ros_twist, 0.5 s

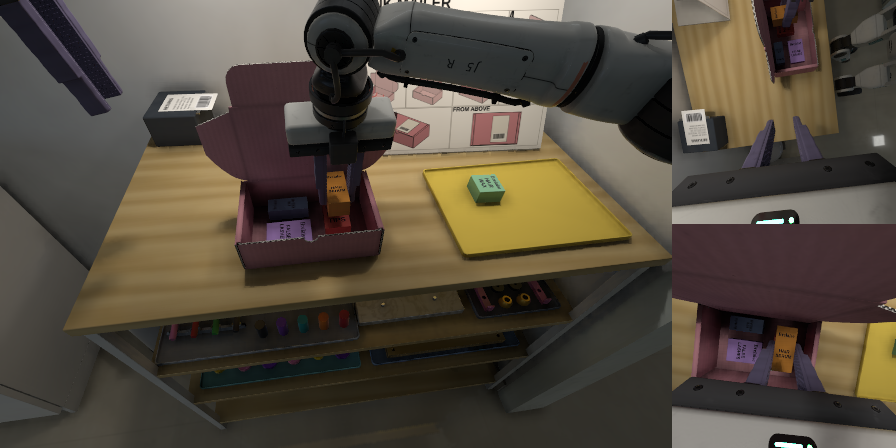R 524 -64 73, 20 -1 -98, -1 -100 0, 33. L 573 228 234, -1 -18 -98, -100 2 0, 34. Head -8 48. Camera 148 -11 424, 66 -9 -74, -14 -99 0

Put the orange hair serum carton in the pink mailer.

right_twist: {linear: {x: 0.000, y: 0.001, z: -0.065}, angular: {x: 0.00, y: 0.00, z: 0.00}}
right_gripper: {position: 0.000}
left_twist: {linear: {x: 0.000, y: 0.000, z: 0.000}, angular: {x: 0.00, y: 0.00, z: 0.00}}
left_gripper: {position: 0.034}
head: {pan: 0.00, tilt: 0.00}
